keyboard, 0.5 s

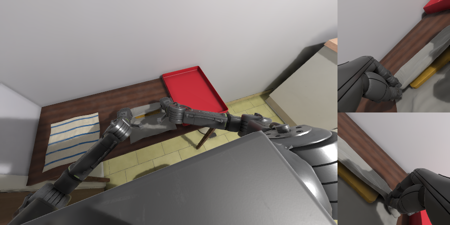R -31 603 383, -10 97 24, -38 -26 89, 0, tips 10 40 103, 17 38 104, 1 42 107, -11 38 102, -24 40 91. L -211 604 323, -5 97 25, 22 25 -94, 0, tips 12 -34 105, 18 -43 106, 4 -42 106, -11 -38 103, -24 -40 92. Base. Camera 631, 0 86 50, 100 0 0

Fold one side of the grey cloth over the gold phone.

R> d8 r6 s25 k4 l2 z37 thumb -3 -45 11 index 2 36 6 middle -1 31 3 ring 0 24 0 little -1 22 2 L> d8 r7 s24 k4 e1 l1 z37 thumb -3 46 12 index 1 -37 7 middle -1 -30 3 ring 0 -22 -1 little 0 -23 0
